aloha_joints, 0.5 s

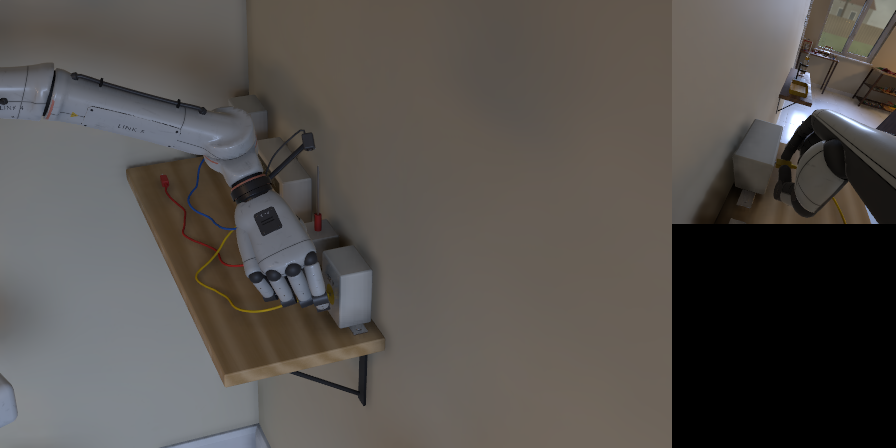R joints 28 16 95 -66 66 100, 565 -429 34, 31 -19 -93, -44 -90 4, 0, tips 21 52 153, 26 80 157, 9 64 89, -14 61 79, -31 59 72. Torso joints 308. Base. Camera -364 -1525 1050, 56 64 -52, 76 -65 1
[0.496, 0.278, 1.665, -1.148, 1.158, 1.742, 0.00, 0.021, 0.052, 0.153, 0.026, 0.080, 0.157, 0.009, 0.064, 0.089, -0.014, 0.061, 0.079, -0.031, 0.059, 0.072, 0.308, 0.000, 0.000, 0.000]

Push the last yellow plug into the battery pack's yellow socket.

[0.491, 0.301, 1.633, -1.150, 1.173, 1.734, 0.00, 0.028, 0.076, 0.140, 0.032, 0.054, 0.140, 0.009, 0.064, 0.090, -0.014, 0.061, 0.079, -0.031, 0.059, 0.073, 0.308, 0.000, 0.000, 0.000]
